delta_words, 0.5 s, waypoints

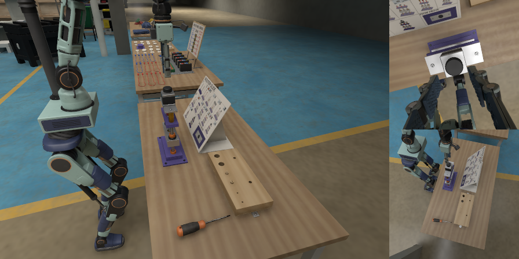R -118 277 917, 1 100 0, 25 0 -97, 50. Base. Camera 699, 0 53 85, 100 0 0

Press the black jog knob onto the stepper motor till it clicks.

done
